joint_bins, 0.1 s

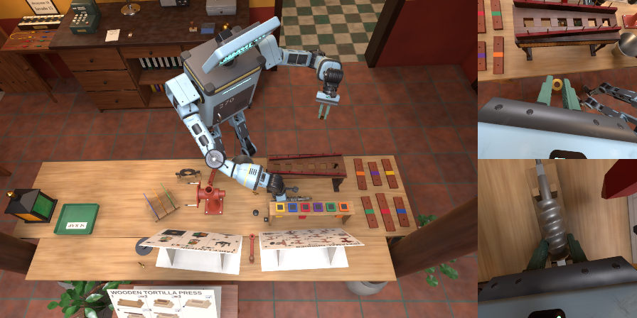R joints 77 9 -70 50 -118 62 -21, 635 -59 35, 24 24 -94, 84 -54 7, 38. L joints 50 65 -17 117 -91 82 -16, 455 314 291, 34 -46 -82, -81 -59 0, 19. Torso joints 479. Base. Camera 1004 -544 1454, -44 26 -86, 58 81 -5

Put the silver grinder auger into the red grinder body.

130 131 127 136 125 132 138 66 128 128 128 128 128 128 128 1 128 128 128 128
